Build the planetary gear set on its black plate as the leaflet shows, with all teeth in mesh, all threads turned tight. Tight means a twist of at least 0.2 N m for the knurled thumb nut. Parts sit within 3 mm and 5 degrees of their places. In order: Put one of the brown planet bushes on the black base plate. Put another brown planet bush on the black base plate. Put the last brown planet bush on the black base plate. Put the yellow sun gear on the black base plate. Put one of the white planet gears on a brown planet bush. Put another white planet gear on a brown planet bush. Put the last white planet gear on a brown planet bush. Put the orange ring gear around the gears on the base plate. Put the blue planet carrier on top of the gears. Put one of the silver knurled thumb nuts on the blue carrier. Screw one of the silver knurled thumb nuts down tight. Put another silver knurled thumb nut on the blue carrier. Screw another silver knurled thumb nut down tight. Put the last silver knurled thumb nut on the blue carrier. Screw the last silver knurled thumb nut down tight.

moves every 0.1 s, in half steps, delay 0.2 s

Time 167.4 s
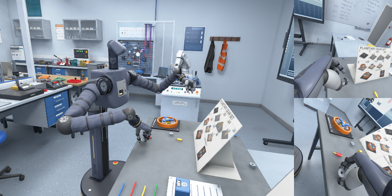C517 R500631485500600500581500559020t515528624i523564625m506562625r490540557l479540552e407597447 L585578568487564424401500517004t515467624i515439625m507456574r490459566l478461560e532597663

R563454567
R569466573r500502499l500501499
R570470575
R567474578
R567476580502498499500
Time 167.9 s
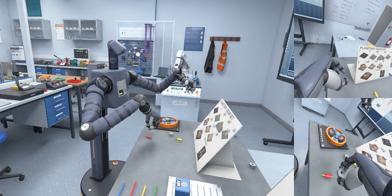C517 R516619502500600500581500559020t515528624i523564625m506562625r490543556l478542551e437607452 L585578568487564424401500517004t515467624i515439625m507456574r490459566l478461560e532597663

R567478580
R565482581500500500500
R564486583
R563488586
R563492586
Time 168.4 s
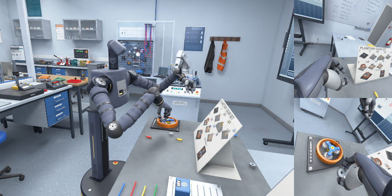C517 R535614525499600500581501559020t515528624i523564625m506562625r490543556l478542551e466608466 L585578568487564424401500517004t515467624i515439625m507456574r490459566l478461560e532597663

R563498586
R556508578
R545518565
R531526544
R517530524502502499500
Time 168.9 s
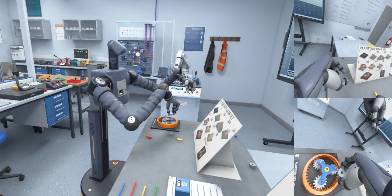C517 R551615547499600500581501559020t515528624i523564625m506562625r490543556l478542551e484605483 L585578568487564424401500517004t515467624i515439625m507456574r490459566l478461560e532597663

R507526508
R503512501
hold
hold
hold
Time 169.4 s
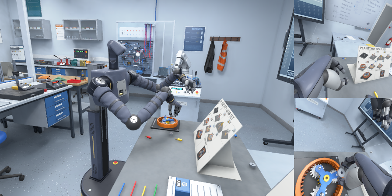C517 R553620550499600501581500559020t515528624i523564625m506562625r490543556l478542551e484607486 L585578568487564424401500517004t515467624i515439625m507456574r490459566l478461560e532597663

R499504498503500501500
R499510498
R501512497503500501500
R501510497
R500508500
R498508501
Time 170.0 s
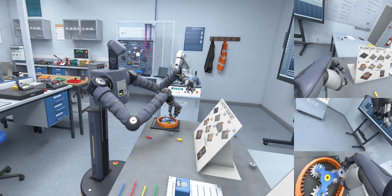C517 R553622550498600503581500559020t515528624i523564625m506562625r490543556l478542551e483609485 L585578568487564424401500517004t515467624i515439625m507456574r490459566l478461560e532597663

R498508501
R498508501t501509498m499496499
Rt501507499i500495499
Rt501508498i500495498
Rt501509498i499494498
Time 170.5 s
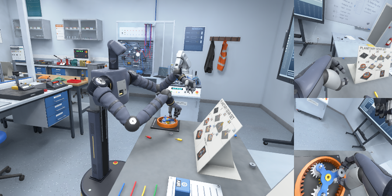C517 R553624550498600503581500559020t515528624i524565625m506563626r490543556l478542551e482610485 L585578568487564424401500517004t515467624i515439625m507456574r490459566l478461560e532597663

Rt501510497m500495498
Rt502511497i499493498
R498498501497510499500
R496498501495526498500t502511497m500494498
R496498501496552499500t502512497
R496498501498572501500
R499498503500582500500i498492498
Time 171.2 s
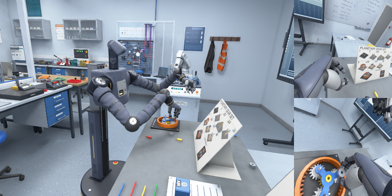C517 R553624550499600500592501540020t515529624i524565625m505562626r490543556l478542551e483611487 L585578568487564424401500517004t515467624i515439625m507456574r490459566l478461560e532597663

R499498503500584500500e529480526
R499498503499584498500e544446510
R498498501497580499500t503510498e548436515
R500498500498566501500e541444519
R501498502498548501500i499493498m501495498e532452518
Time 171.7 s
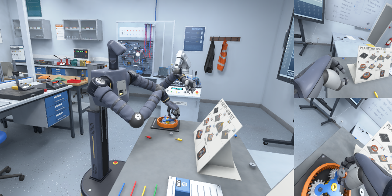C517 R553624550500600501593501464020t515529624i524565625m505562625r490543556l478542551e491603494 L585578568487564424401500517004t515467624i515439625m507456574r490459566l478461560e532597663

R500498500500526500500t502510497i499494498m501496498
R500498500t502509498m500497499
Ri499495499
hold
Rt502510498
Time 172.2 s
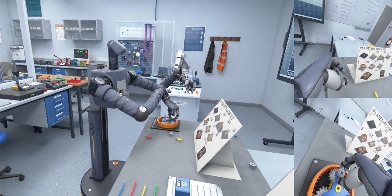C517 R553624550499600500583501444020t515528624i523564625m506562626r490543556l478542551e495598496 L585578568487564424401500517004t515467624i515439625m507456574r490459566l478461560e532597663

Rt502509498i499494498
Rt501505499i500497499m500498499
R500500500500498500500t500500499i500501500m500499500e504488494
R500498500500492500500t500498500i500502500m500502500e505476483 Le499494504
R500496500500484500500t500497500i500503500m500503500e504470475
R500498500500476500500t500497500i500504500m500504500e499470468
R500498500500472500500t500493500i500507500m500510500r500499502l500499501e497472467
R499498498500456500500t500486500i500514500m500517500r500497503l501497503
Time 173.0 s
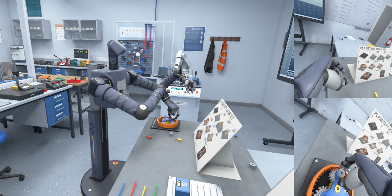C517 R553624550500600500588500452026t515525624i524567625m506565626r490543556l478542551e495592491 L585578568487564424401500517004t515467624i515439625m507456574r490459566l478461560e532597663

R497500499501432502500i500513500r500498506l500499504
R499500498501416502500r500499504l500499503
R499500498502410499500m501503499l501500505
R500500500502408499500r500500502
R500500500502408499500r500500502l501500504
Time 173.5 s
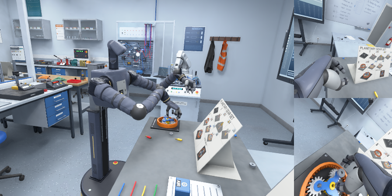C517 R553624550499600500600501509056t514511624i524582625m506582626r490540561l478540555e489589477 L585578568487564424401500517004t515467624i515439625m507456574r490459566l478461560e532597663

R501498497502410499500r500500502l500500502
R501498497502410499500r500500502
R502500499502424499500r500500502
R501500502502448499500r500500502
R499500496501464502500
